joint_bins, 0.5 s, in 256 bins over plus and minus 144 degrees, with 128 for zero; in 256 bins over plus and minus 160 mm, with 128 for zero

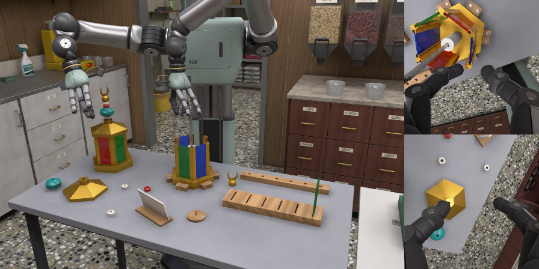R joints 129 75 -118 109 -71 20 111, 520 -360 1135, 26 35 -90, 91 22 35, 53, tips 0 -36 145, 23 103 129, 0 35 147, -23 103 129. L joints 134 -8 -109 117 -54 22 -104, 354 -84 1093, 13 3 -99, -75 -65 -12, 21, tips 0 21 145, 23 -99 132, 0 -18 146, -23 -98 133. Torso joints 804. Base. Camera 1613 140 1489, -93 -10 -36, -10 99 -2

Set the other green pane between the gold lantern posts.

128 128 128 128 128 128 128 108 128 128 128 128 128 128 128 128 128 128 128 128 131 136 130 130 123 134 138 42 128 128 128 128 127 127 128 128 128 128 126 126 128 128 128 128
